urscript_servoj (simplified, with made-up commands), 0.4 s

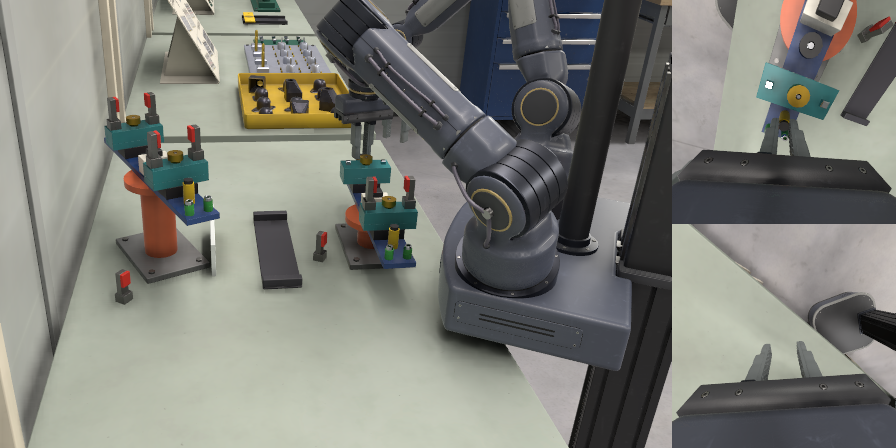R joints 11 20 -12 110 -21 44 -82, 393 -360 972, 0 0 -100, -96 27 0, 36. L joints -25 66 40 76 -51 74 31, 411 -167 993, 0 0 -100, 71 71 0, 14. Torso joints 577. Base. Camera -13 1175 1536, 30 -84 -45, -93 -35 4
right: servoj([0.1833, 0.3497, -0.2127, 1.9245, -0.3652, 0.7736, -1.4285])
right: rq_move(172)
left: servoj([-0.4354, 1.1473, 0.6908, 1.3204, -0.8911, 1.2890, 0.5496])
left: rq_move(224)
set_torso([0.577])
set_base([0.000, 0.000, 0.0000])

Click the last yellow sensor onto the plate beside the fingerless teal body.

left: servoj([-0.4366, 1.1555, 0.6849, 1.3255, -0.8955, 1.2766, 0.5553])
left: rq_move(254)
set_base([0.000, 0.000, -0.0004])
